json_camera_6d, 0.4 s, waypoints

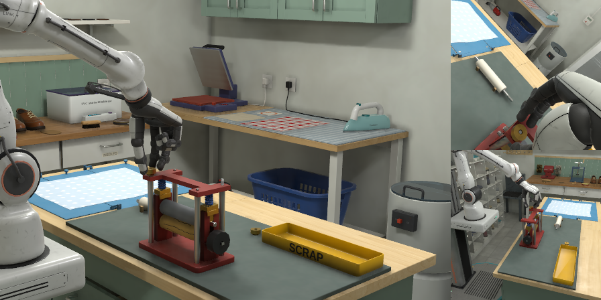R -194 37 1795, -2 98 22, 47 -18 86, 37, tips 21 37 176, 34 95 178, 9 96 178, -14 57 94, -31 56 85. Base. Camera 660, 1 -98 -21
{"arm": {"position": [-0.194, 0.037, 1.795], "rotation": [-0.881, -0.118, 0.457, 0.472, -0.184, 0.862], "gripper": 0.037, "thumb": [0.021, 0.037, 0.176], "index": [0.034, 0.095, 0.178], "middle": [0.009, 0.096, 0.178], "ring": [-0.014, 0.057, 0.094], "little": [-0.031, 0.056, 0.085]}, "base": [0.000, 0.000, 0.000]}

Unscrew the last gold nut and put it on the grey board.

{"arm": {"position": [-0.196, 0.036, 1.796], "rotation": [-0.549, -0.192, 0.813, 0.836, -0.103, 0.539], "gripper": 0.037, "thumb": [0.021, 0.037, 0.176], "index": [0.034, 0.095, 0.178], "middle": [0.009, 0.096, 0.178], "ring": [-0.014, 0.057, 0.094], "little": [-0.030, 0.055, 0.085]}, "base": [0.000, 0.000, 0.000]}
